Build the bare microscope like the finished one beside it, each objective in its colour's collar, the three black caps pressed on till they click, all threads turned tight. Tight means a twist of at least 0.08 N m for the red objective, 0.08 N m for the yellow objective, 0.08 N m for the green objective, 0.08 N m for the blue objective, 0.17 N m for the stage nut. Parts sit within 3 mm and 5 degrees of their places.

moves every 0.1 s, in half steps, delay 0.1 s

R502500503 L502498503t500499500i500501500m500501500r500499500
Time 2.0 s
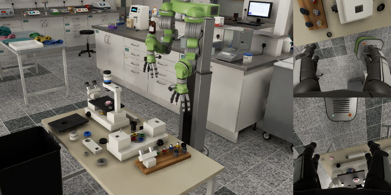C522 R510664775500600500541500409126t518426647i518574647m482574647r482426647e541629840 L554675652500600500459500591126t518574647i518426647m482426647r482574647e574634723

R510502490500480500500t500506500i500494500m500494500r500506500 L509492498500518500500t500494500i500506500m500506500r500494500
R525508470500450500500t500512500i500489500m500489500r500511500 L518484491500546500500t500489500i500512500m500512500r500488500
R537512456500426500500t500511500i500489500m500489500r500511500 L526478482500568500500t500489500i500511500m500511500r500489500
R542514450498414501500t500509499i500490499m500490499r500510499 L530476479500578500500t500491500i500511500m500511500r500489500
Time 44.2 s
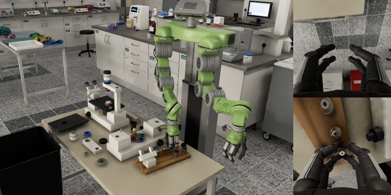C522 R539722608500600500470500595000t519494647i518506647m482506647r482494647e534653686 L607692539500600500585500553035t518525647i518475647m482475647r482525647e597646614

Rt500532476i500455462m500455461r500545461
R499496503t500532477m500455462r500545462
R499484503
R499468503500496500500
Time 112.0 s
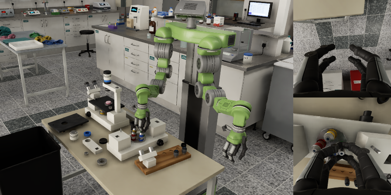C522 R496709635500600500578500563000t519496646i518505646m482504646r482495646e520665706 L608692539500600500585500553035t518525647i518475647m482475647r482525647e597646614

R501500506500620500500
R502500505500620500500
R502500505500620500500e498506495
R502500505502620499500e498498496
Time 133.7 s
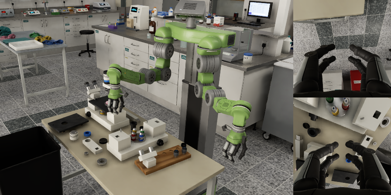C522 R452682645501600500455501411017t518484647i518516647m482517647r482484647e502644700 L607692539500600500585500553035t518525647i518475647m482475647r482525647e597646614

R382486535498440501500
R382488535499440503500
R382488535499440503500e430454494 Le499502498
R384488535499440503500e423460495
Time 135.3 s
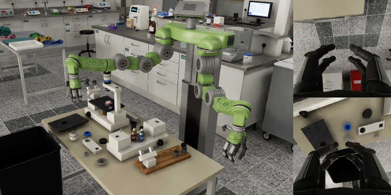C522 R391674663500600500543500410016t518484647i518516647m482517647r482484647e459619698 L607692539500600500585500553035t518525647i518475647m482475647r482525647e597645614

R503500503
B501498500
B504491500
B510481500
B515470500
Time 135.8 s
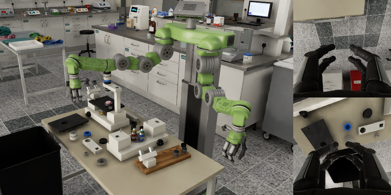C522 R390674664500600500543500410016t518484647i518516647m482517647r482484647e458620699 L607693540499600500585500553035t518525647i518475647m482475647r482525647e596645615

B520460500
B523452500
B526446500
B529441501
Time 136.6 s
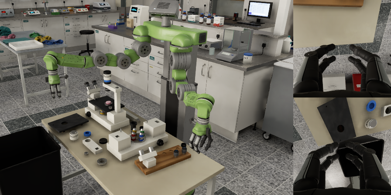C522 R350674683500600500543500410016t518484647i518516647m482517647r482484647e418620718 L566692559500600500585500553035t518525647i518475647m482475647r482525647e556645635

B527445500
B525450500
B521457500
B517466500
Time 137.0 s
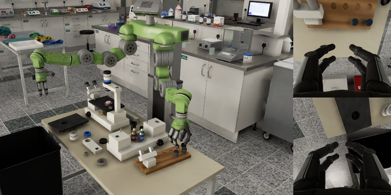C522 R326675695501600500543499410016t518484647i518516647m482517647r482484647e395620729 L542692572500600500585500553035t518525647i518475647m482475647r482525647e533645646

B512476500
B507487500
hold
hold
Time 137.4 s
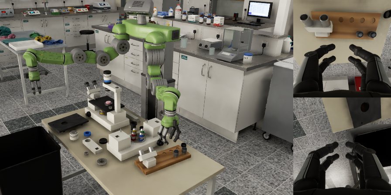C522 R314675700501600500543499410016t518484647i518516647m482517647r482484647e384620735 L531692577500600500585500553035t518525647i518475647m482475647r482525647e521645652

hold
hold
hold
hold
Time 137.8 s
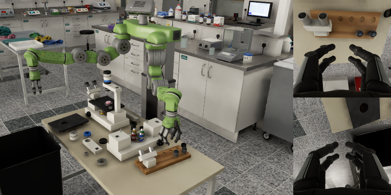C522 R316674699500600500543500410016t518484647i518516647m482517647r482484647e384620735 L533693576500600500585500553035t518525647i518475647m482475647r482525647e522645651

hold
hold
hold
hold
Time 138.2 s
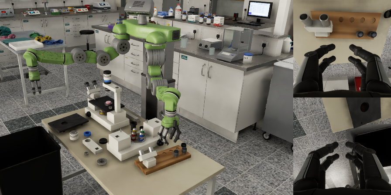C522 R315674700501600500543500410016t518484647i518516647m482517647r482484647e384620735 L532692576500600500585500553035t518525647i518475647m482475647r482525647e521645651

R524520500500498500500
R550544499500494500500e540570506
R577568496500488500500e561596510
R590576495500484500500e572596514
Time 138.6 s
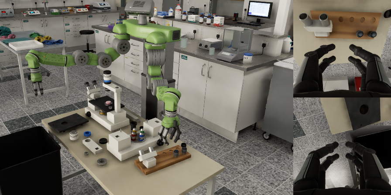C522 R320678699500600500544500410016t518484647i518516647m482517647r482484647e387626735 L532692576500600500585500553035t518525647i518475647m482475647r482525647e521645651

R598582493500480500500e576590514
R597582492500478500500e576584514 Le499498498
R596584490502478499500
R595584488501480497500
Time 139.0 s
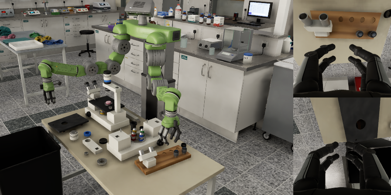C522 R336692698499600500554500416016t518484647i518516647m482517647r482484647e403646738 L532692576500600500585500553035t518525647i518475647m482475647r482525647e521645651

R595584486499480498500
R591580483499482498500
R579568485500486500500
R562552487500490500500
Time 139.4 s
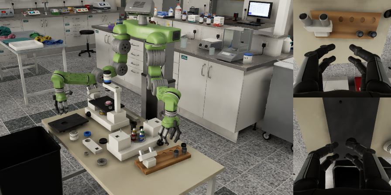C522 R358712694500600500567500426016t518484647i518516647m482517647r482484647e418660742 L532692576500600500585500553035t518525647i518475647m482475647r482525647e521645651

R536530493
R513512499
R501500502499500498500
hold
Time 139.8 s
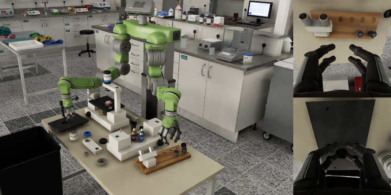C522 R366719692499600500570501429016t518484647i518516647m482517647r482484647e424665743 L532692576500600500585500553035t518525647i518475647m482475647r482525647e521645651

Rt500499500i500501500r500499500
Rt500487503i500513503m500513503r500487503
Rt500458503i500542503m500542503r500458503
Rt500436492i500568491m500568491r500432491
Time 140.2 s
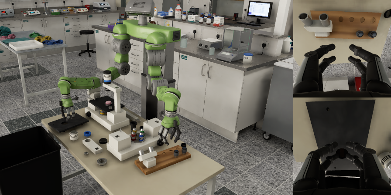C522 R366719692500600500570500429023t518480647i518519647m482520648r482480647e424664743 L532692576500600500585500553035t518525647i518475647m482475647r482525647e521645651

Rt500434478i500569479m500569479r500431479
Rt500457478i500547478m500546478r500454478
Rt500481487i500522486r500478486
hold
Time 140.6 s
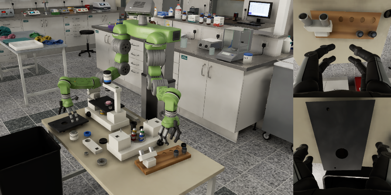C522 R366719692500600500570500429126t519408635i518595634m482595634r482406634e424664743 L532692576500600500585500553035t518525647i518475647m482475647r482525647e521645651

Rt500494494
hold
R499508503t500505503i500495503m500496502r500505503e500492500
R499528503t500503502i500495504m500494504r500505504
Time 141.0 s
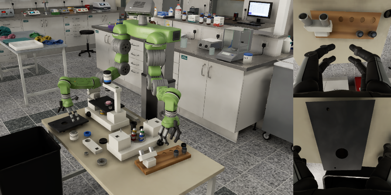C522 R366719692500600500570500429126t519399627i518602629m482600630r482398629e424664743 L532692576500600500585500553035t518525647i518475647m482475647r482525647e521645651

R499546503t500500499i500499500m500499501r500501500
R499556503t500502501i500498501m500498501r500501501
R498546501t500510506i500487508m500486508r500513508
R499524503t500502502i500498502m500499501r500502502
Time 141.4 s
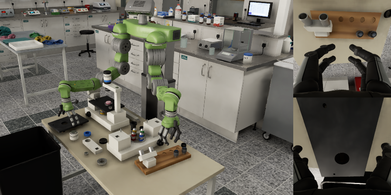C522 R366727692500600500570500429126t519402629i518598632m482597632r482401631e424666743 L532692576500600500585500553035t518525647i518475647m482475647r482525647e521645651

R502506504t500499500i500502499m500504498r500499499
Ri500505496
Rt500502502i500498500m500498500r500502500
Rt500504504m500497501
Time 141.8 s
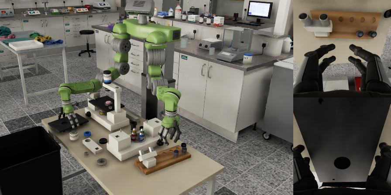C522 R366731692500600500570500429126t519405631i518595633m482595634r482404633e424667743 L532692576500600500585500553035t518525647i518475647m482475647r482525647e521645651

Rt500504504i500495503m500497501r500504502
Rt500504504i500495504m500496503r500505504
Rt500505504i500495504m500496503r500505504
Rt500506504i500495504m500494504r500506504
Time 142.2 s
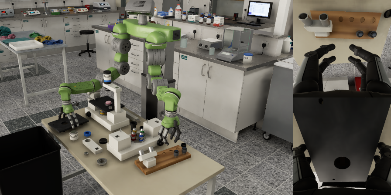C522 R366731692500600500570500429126t519409636i518590636m482591635r482409636e424667743 L532692576500600500585500553035t518525647i518475647m482475647r482525647e521645651

Rt500503502i500499501m500494504r500502501
Rt500504502i500494503m500495503r500506503
Rt500513506i500479509m500482508r500520509
Rt500523509i500464512m500467511r500535512
Rt500527510i500458512m500460512r500542512
Rt500526509m500461511
hold
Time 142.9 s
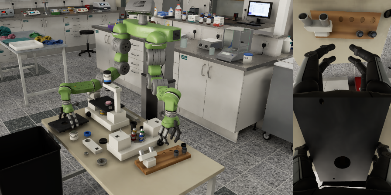C522 R366730692500600500570500429126t519414639i518586639m482586639r482414639e424667743 L532692576500600500585500553035t518525647i518475647m482475647r482525647e521645651

hold
R501488502 L530492508500516500500
R498472501 L566484514500536500500e523490503
R485444500 L599476519500552500500e535494500
R471418498e488474492 L615474523500560500500e541488499
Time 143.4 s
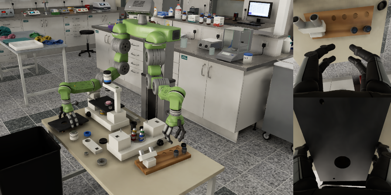C522 R365728692500600500570500429126t519415639i518586639m482586639r482414639e424667743 L540690578500600500592500539035t518525647i518475647m482475647r482525647e524644652

R457392491498502501500 L623472526500566500500
R451380483e448432466 L623474526499568498500e549476496
R448372473500502500500e465444476 L623470524499568498500e551478491
R456376465 L622474524499566498500
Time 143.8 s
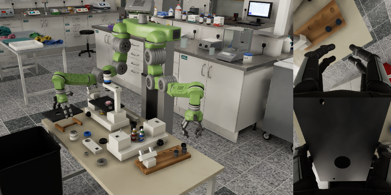C522 R357707689500600499570500428126t519415639i518586639m482586639r482414639e417658739 L565685582499600500600501493035t518525647i518475647m482475647r482525647e533640651

R467376456502502499500 L623474526499566498500e558474487
R474370446 L620470523499566498500
R490382439500502500500 L601478520499556498500e553484485
R500388432 L578484518499542498500e543494488
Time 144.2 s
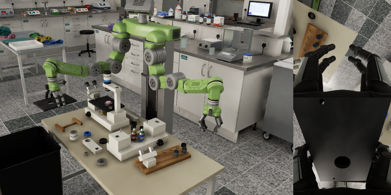C522 R350683679500600500569500427126t519415639i518586639m482586639r482414639e408642730 L590680587499600500586501450035t518525647i518475647m482475647r482525647e545634649

R516392423498502501500 L544490511499524498500e523500492
R527398418498502501500e496444467 Le507498497
R543412415
R557422411500502500500
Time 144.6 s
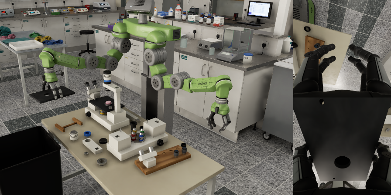C522 R354663663500600499568500426126t519415639i518586639m482586639r482414639e404625719 L598679588500600500578500437035t518525647i518475647m482475647r482525647e551632647

R569428410
R580440414498502501500
R590452418
R598464421
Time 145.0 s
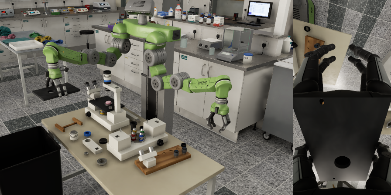C522 R368651644500600501567500425126t519415639i518586639m482586639r482414639e409613706 L598679588500600500578500437035t518525647i518475647m482475647r482525647e551633648

R603476426498502501500
R607484430 L500496504
R611494439e559464469 Le501502497
R617502448497500499500e563474474
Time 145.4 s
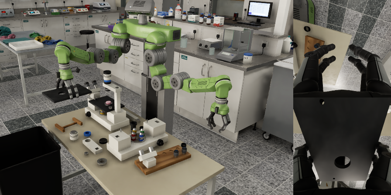C522 R390648628499600501566501425126t519415639i518586639m482586639r482414639e419609696 L598678588500600500578500437035t518525647i518475647m482475647r482525647e551633648

R621508457497502499500e561498475
R623518462e563518474
R623524471e563526479 Le500498496
R622530478
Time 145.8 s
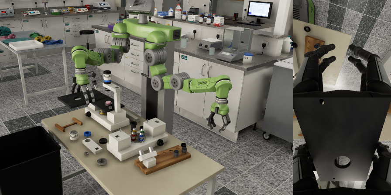C522 R414651618500600500565500424126t519415639i518586639m482586639r482414639e432607691 L598679588500600500578500438035t518525647i518475647m482475647r482525647e551633648

R622538489499502498500i500458511r500539511
R619540497 L500498504
R618548509500502500500
R616552514
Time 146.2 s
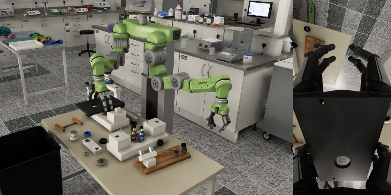C522 R439660614500600500564500423126t519415639i518586639m482586639r482414639e445617689 L598678588500600500578500438035t518525647i518475647m482475647r482525647e551633648

R615556521498502501500
R611560527
R605566534499502498500
R600568538
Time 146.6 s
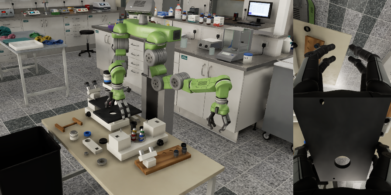C522 R463674618499600500563500422126t519415639i518586639m482586639r482414639e457631692 L598679588500600500578500438035t518525647i518475647m482475647r482525647e551633648

R597572540
R593572542
R578564537500502500500
R561550530
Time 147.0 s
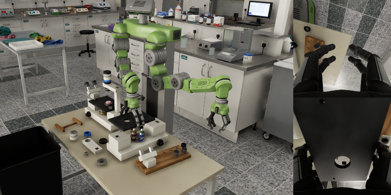C522 R482690626500600500562500422126t519415639i518586639m482586639r482414639e467645699 L598679588500600500578500438035t518525647i518475647m482475647r482525647e551633648

R532524518
R511506510
R499492503
hold
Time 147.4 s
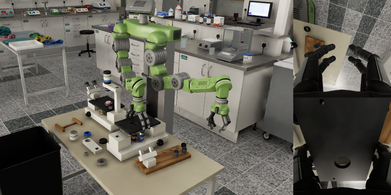C522 R488695628499600500562500421126t519415639i518586639m482586639r482414639e471651702 L598679588500600500578500437035t518525647i518475647m482475647r482525647e551633648

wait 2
R500492504
hold
R500492504
hold
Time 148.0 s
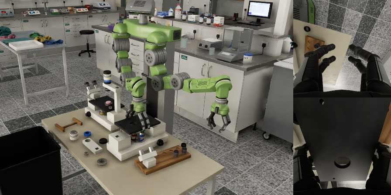C522 R488695628500600500562500421126t519415639i518586639m482586639r482414639e471651702 L598679588500600500578500438035t518525647i518475647m482475647r482525647e551633648

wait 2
R500498504
R500502504
R500506504
R499506503
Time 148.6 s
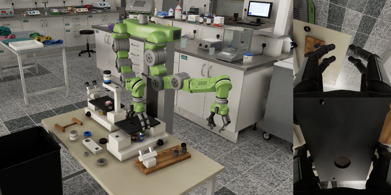C522 R488696629500600500561500421126t519415639i518586639m482586639r482414639e471651702 L598679588500600500578500437035t518525647i518475647m482475647r482525647e551633648

R499506503
R502506504499500498500i500457511e501492502
R502506504e501492502
R500502504e503494501
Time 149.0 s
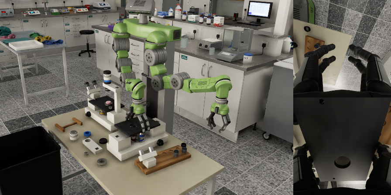C522 R488699628500600500562500421126t519414639i518586639m482586639r482414639e471652703 L598678588500600500578500437035t518525647i518475647m482475647r482525647e551633648

Re502500499
R499494503 L500496504
hold
hold
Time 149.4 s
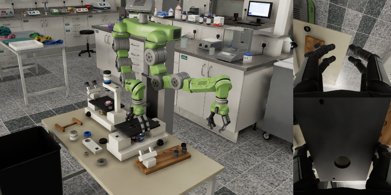C522 R488700628500600500562500421126t518414639i518586639m482586639r482414639e470652703 L598678588500600500578500437035t518525647i518475647m482475647r482525647e551633648

R502504504
R502516504
R502518504
R499514503t500519507i500468510m500472509r500529510
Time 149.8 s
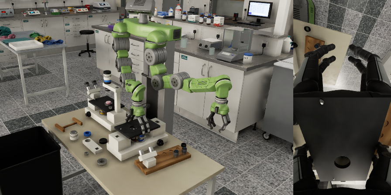C522 R488703628500600500562500421126t518414639i518586639m482586639r482414639e470653703 L598678588500600500578500437035t518525647i518475647m482475647r482525647e551633648

Rt500506503i500490505m500491505r500509505
Rt500499500i500501500m500501500r500499500
R500498504t500499499i500501499m500501499r500499499
Rt500499499i500501499m500501499r500499499
Rt500499498i500502498m500502498r500499498
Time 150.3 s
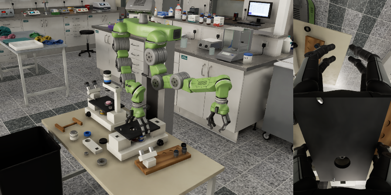C522 R488704628500600500562500421126t519412638i518588638m482588638r482411637e470653703 L598678588500600500578500437035t518525647i518475647m482475647r482525647e551633648

Rt500494495i500506496m500506496r500495496
Rt500492494i500508495m500509495r500492495
Rm500506497r500494497
Rt500498498i500503498
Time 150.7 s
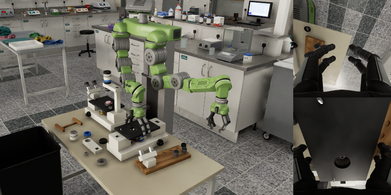C522 R488704628500600500562500421126t518406633i518593634m482594634r482407634e470653703 L598678588500600500578500437035t518525647i518475647m482475647r482525647e551633648

hold
hold
hold
R499484503 L465504500
R499468503 L427508498500498500500
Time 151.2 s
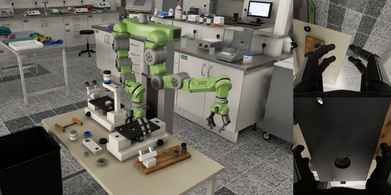C522 R488704628500600500562500421126t518404631i518596633m482596633r482404632e470653703 L597678588500600500578500438035t518525647i518475647m482475647r482525647e551633648

R499460503 L393514495500494500500
R497458503t500502502i500497502m500498501r500503502 L377514494500494500500
R491444500t500507507i500491506m500492505r500509506 L368514493501494502500
R481426491500504500500t500511509i500488508m500489507r500512508 L367514492501492502500
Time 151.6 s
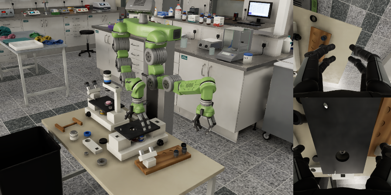C522 R488696628500600500562499421126t518406632i518595633m482595633r482405633e470651703 L575681587501600499580499440035t518525647i518475647m482475647r482525647e540638652

R457414478500506500500t500512509i500489507m500490507r500510507 L366512490501492502500
R431410467500506500500t500513508i500489507m500490506r500510506 L366512490501494502500
R407420463500506500500t500511506i500488507m500488507r500513507 L366510490501494502500
R393434462500508500500t500509504i500489505m500487506r500513505 L367510492501494502500
